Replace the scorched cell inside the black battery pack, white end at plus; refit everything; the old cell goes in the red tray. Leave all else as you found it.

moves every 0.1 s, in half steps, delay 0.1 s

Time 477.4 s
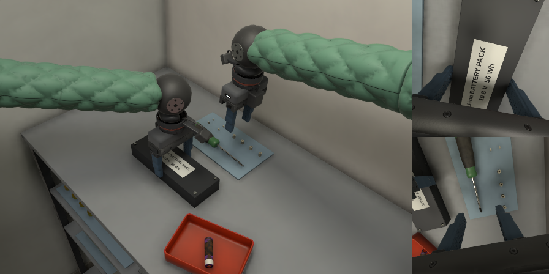C542 R528646427495600505572500569050e592555318 L489670412500600500430500429083e375581365

L498496498500500500490
hold
hold
L498492498e518498501
L496484499
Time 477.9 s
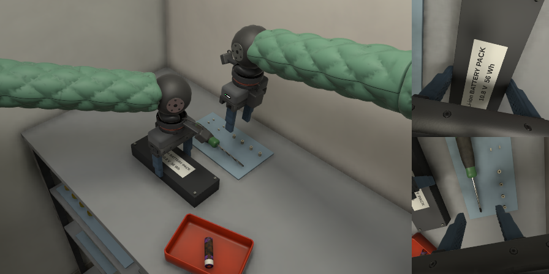C542 R528646427495600505572500569050e592555318 L489670412500600500430500429083e375581365

L492466501
L487452505500502500500
L468440516502506500500
L450442526500514500500
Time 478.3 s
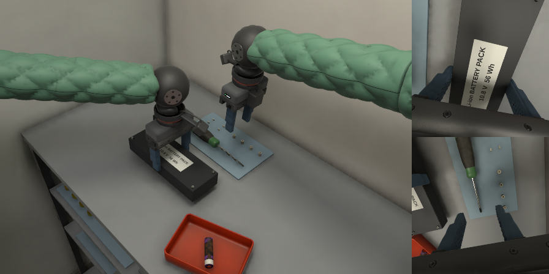C542 R528646427495600505572500569050e593555318 L487664414500600500429500429083e373577366

L430456538500526500500
L419472546500538500500e465486500
L414486551500546500500e465488499
L410492554500550500500e465490497
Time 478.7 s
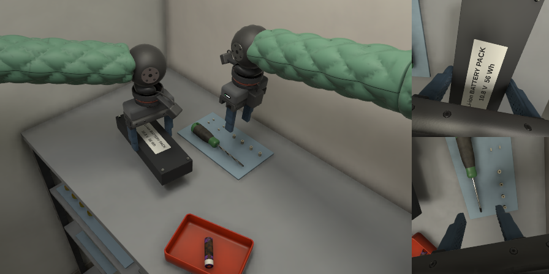C542 R528646427496600505572500569050e593555318 L473657422500600500416500446083e363572366

L410496552500550500500
L410494552502550500500
L417498546502546500500
L424506541500538500500
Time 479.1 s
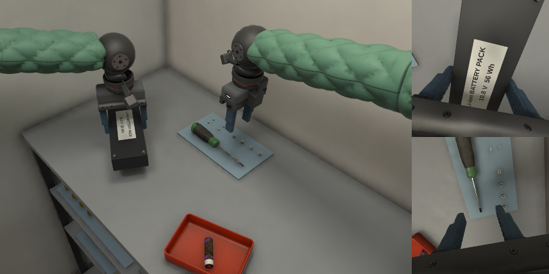C542 R528646427495600505572500569050e593555318 L455657433500600500402500479083e352569365

L437520534500526500500e502516498
L454532527500516500500e514520499
L467538519
L476536511
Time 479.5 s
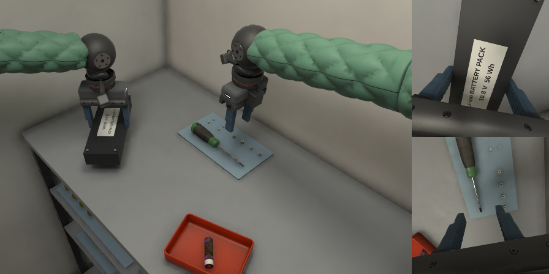C542 R528646427496600505572500569050e593555318 L443663440500600500400500497083e347570364

L487528505
L494518499
L497510496
L497504496
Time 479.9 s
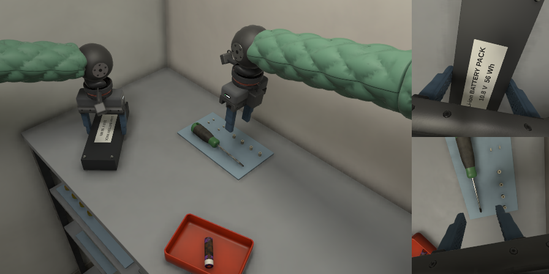C542 R528646427495600505572500569050e593555318 L441670441500600500400500497083e347574363

hold
hold
L498494498
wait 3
L497496496500500500527
hold
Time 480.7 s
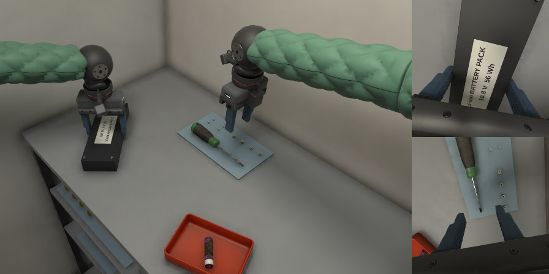C542 R528646427495600505572500569050e593555318 L441670441500600500400500497083e347575363

hold
hold
hold
hold
